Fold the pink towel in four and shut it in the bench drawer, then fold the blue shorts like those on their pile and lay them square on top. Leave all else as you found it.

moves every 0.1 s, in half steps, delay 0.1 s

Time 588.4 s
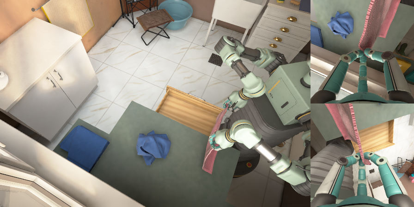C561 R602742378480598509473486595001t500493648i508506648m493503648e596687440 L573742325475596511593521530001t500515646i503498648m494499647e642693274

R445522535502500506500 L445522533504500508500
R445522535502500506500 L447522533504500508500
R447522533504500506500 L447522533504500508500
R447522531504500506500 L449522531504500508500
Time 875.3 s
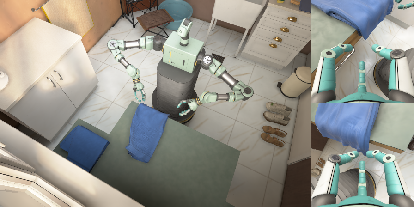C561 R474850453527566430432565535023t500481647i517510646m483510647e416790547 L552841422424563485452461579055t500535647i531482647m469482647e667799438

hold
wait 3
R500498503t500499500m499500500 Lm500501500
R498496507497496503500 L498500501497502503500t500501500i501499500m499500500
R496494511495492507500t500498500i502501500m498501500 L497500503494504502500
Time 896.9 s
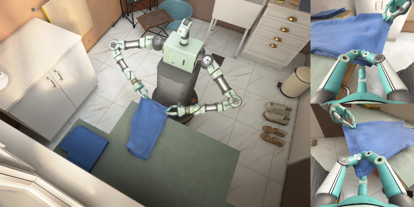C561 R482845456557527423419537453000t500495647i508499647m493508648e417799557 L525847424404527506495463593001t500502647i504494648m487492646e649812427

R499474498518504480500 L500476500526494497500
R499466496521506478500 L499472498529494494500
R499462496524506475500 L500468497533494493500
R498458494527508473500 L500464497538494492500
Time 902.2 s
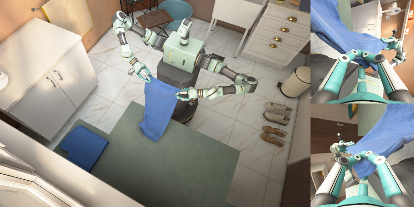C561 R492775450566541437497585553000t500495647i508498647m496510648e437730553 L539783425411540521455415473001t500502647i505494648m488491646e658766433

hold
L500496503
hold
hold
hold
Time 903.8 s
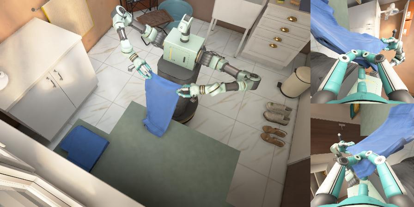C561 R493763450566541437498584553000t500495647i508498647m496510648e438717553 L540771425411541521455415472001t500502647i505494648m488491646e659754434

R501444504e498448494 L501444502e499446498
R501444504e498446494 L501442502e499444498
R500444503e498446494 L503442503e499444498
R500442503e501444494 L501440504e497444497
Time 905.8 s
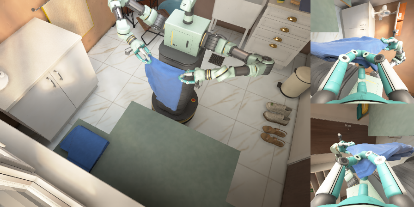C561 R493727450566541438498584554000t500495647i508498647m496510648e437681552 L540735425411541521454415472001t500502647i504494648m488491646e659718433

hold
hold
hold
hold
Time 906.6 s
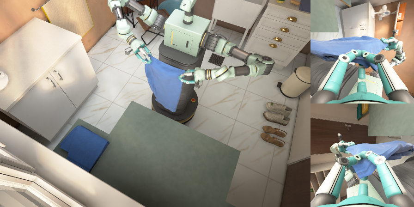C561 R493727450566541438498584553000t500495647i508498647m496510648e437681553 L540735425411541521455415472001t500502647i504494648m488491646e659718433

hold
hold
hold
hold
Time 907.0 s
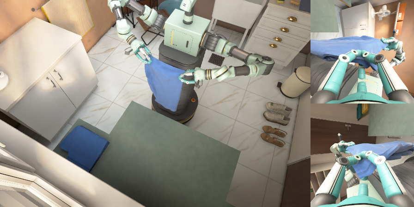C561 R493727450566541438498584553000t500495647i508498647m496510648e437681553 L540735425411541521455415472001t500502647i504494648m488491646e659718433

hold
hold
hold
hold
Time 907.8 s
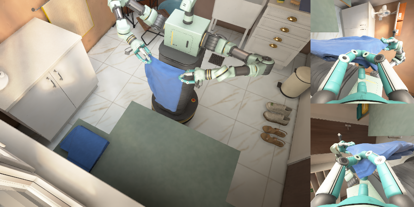C561 R493727450566541438498584553000t500495647i508498647m496510648e437681553 L540735425411541521455415472001t500502647i504494648m488491646e659718433

hold
hold
hold
hold
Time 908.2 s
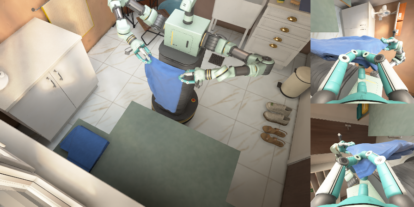C561 R493727450566541438498584553000t500496646i508498647m496510648e437681553 L540735425411541521455415472001t500502647i504494648m488491646e659718433

hold
hold
hold
hold
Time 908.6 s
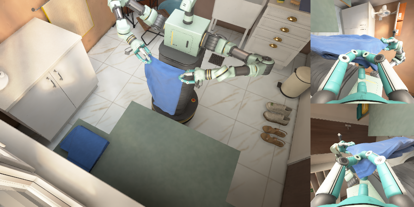C561 R493727450566541438498584553000t500496646i508498647m496510648e437681553 L540735425411541521455415472001t500502647i505494648m488491646e659718433

hold
hold
hold
hold
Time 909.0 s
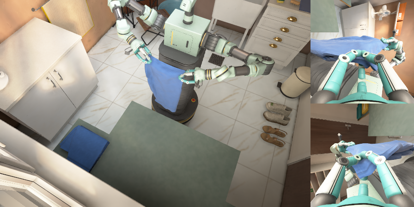C561 R493727450566541438498584553000t500496646i508498647m496510648e437681553 L540735425411541521455415472001t500502647i504494648m488491646e659718433

hold
hold
hold
hold
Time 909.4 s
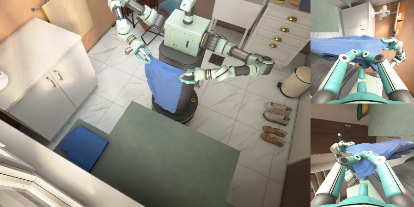C561 R493727450566541438498584553000t500496646i508498647m496510648e437681553 L540735425411541521455415472001t500502647i505494648m488491646e659718433

hold
hold
hold
hold
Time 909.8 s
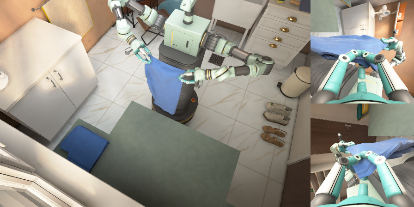C561 R493727450566541438498584553000t500496646i508498647m496510648e437681553 L540735425411541521455415472001t500502647i505494648m488491646e659718433

hold
hold
hold
hold
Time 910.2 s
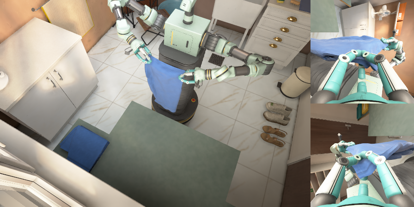C561 R493727450566541438498584553000t500496646i508498647m496510648e437681553 L540735425411541521455415472001t500502647i504494648m488491646e659718433

hold
hold
hold
hold
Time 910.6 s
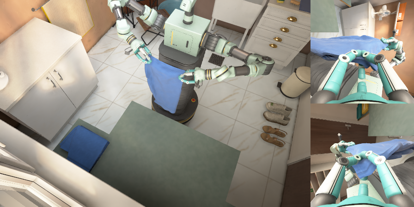C561 R493727450566541438498584553000t500496646i508498647m496510648e437681553 L540735425411541521455415472001t500502647i504494648m488491646e659718433

hold
hold
B501498500
B502491500
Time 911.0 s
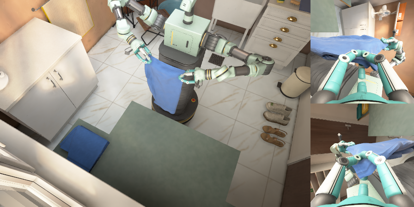C561 R493727450566541438498584553000t500496646i508498647m496510648e437681553 L540735425411541521455415472001t500502647i505494648m488491646e659718433

B505482500
B508471500
B511462500
B513453500
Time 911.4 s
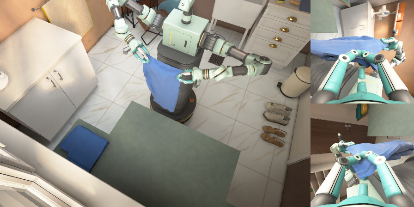C561 R488726451566542438497584554000t500496646i508498647m496510648e431681554 L535735426411540521455415472001t500502647i504494648m488491646e652718435

B515446500
B516440500
B518435501
B519432501
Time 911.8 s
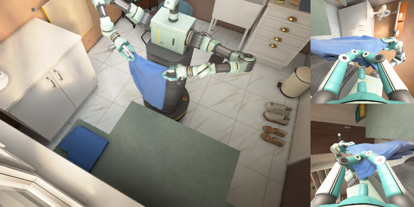C561 R461727457566541438498584554000t500496646i508498647m496510648e402681561 L508735432411541521455415472001t500502647i504494648m488491646e624718442

B519430500
B519430500
B519431500
B519434500
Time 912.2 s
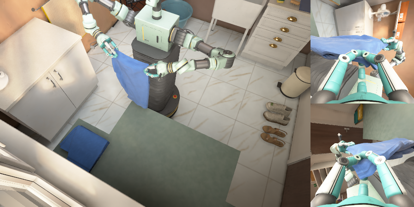C561 R433727464566541438498584553000t500496646i508498647m496510648e373681567 L480735439411541521455415472001t500502647i505494648m488491646e595718449

B517439500
B515445500
B513451500
B511459500
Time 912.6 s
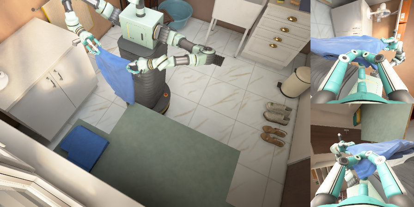C561 R407727470567541438498585553000t500496646i508498647m496510648e350681573 L454735445411541521454416472001t500502647i504494648m488491646e572718454

B509468501
B506478500
B504488500
B503496500
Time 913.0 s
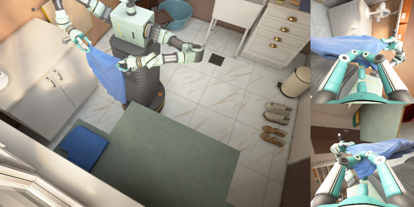C561 R395727473567541438498585553000t500496646i508498647m496510648e341681575 L442735448411541521454415472001t500502647i505494648m488491646e563718457

B508500500
B517501500
B527500499
B535500499
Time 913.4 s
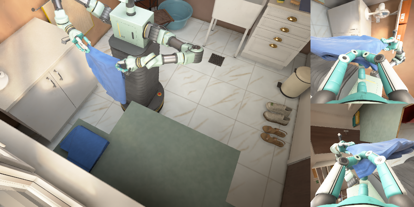C561 R395726470566541438497585553000t500496646i508498647m496510648e337681569 L442734445411540521455415472001t500502647i504494648m488491646e558718451

B542500499
R494500499 B548500499
B552499499
B555500499
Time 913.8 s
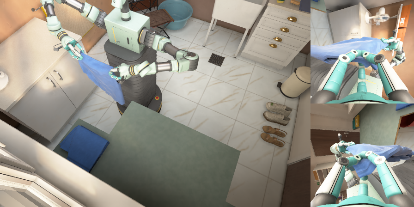C561 R385727455566541437498584554000t500496646i508498647m496510648e330681558 L432735430411541521454416472001t500502647i504494648m488491646e552718439

B556500499
B555500498
B553500498
B549500499
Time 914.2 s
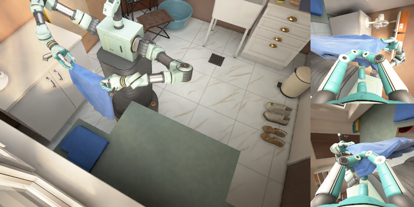C561 R375727436566541437498584554000t500496646i508498647m496510648e319681539 L421735411411541522454415472001t500502647i504494648m488491646e541718419

B544500499
B537500499
B529500499
B520500500
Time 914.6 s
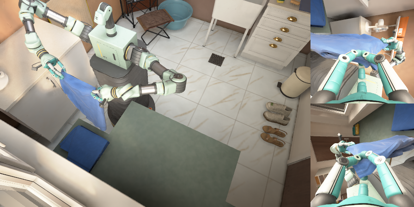C561 R365727420566541437498584554000t500496646i508498647m496510648e311681524 L412735394411541522454415472001t500502647i505494648m488491646e532718402

B511500500
hold
hold
hold
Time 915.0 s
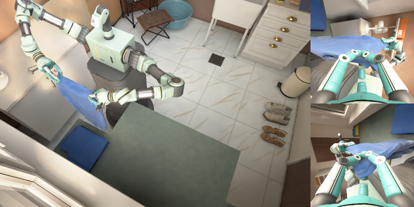C561 R363727415566541437498584554000t500496646i508498647m496510648e308681519 L409735390411541522454415473001t500502647i504494648m488491646e529718398

hold
hold
hold
hold
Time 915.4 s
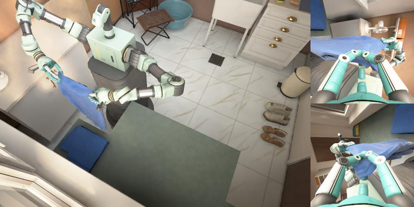C561 R363727416566541437498584554000t500496646i508498647m496510648e308681518 L409735390411541522454415473001t500502647i504494648m488491646e529718397

hold
hold
hold
hold
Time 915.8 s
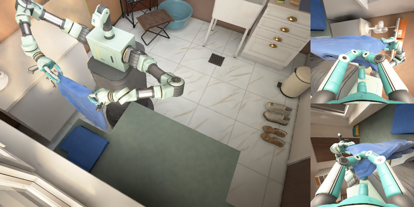C561 R363727416566541437498584553000t500496646i508498647m496510648e308681518 L409735390411541522454415473001t500502647i504494648m488491646e529718397

hold
hold
hold
hold
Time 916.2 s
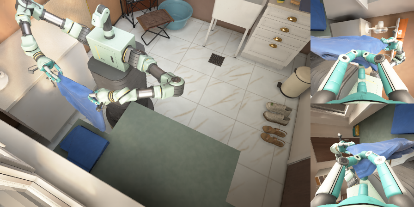C561 R363727415566541437498584554000t500496646i508498647m496510648e308681518 L409735390411541522454415473001t500502647i504494648m488491646e529718397

hold
hold
hold
hold
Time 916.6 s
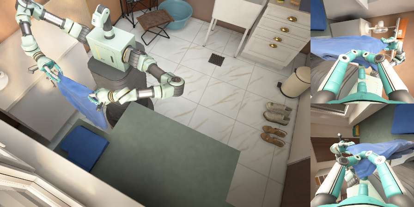C561 R363727416566541437498584554000t500496646i508498647m496510648e308681518 L409735390411541522454415473001t500502647i504494648m488491646e529718397

hold
hold
hold
hold
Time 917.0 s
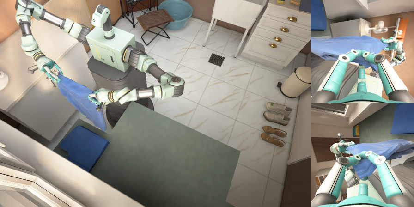C561 R363727415566541437498584554000t500496646i508498647m496510648e308681518 L409735390411541522454415473001t500502647i504494648m488491646e529718397

Rt500529479
hold
hold
hold
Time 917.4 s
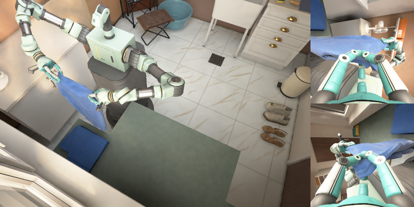C561 R363727415566541437498584554000t500496646i508498647m496510648e308681518 L409735390411541522454415473001t500502647i504494648m488491646e529718397

hold
hold
hold
hold
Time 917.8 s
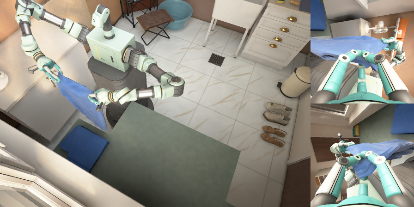C561 R363727415566541437498584554000t500496646i508499647m496510648e308681518 L409735390411541522454415473001t500502647i504494648m488491646e529718397

hold
hold
hold
hold
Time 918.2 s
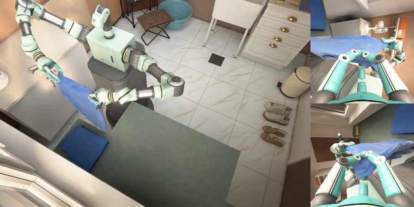C561 R363727415566541437498584554000t500496646i508499647m496510648e308681518 L409735390411541522454415473001t500502647i504494648m488491646e529718397

hold
hold
R502498506 L502498506
R505498509 L505498509
R507500512 L507500512
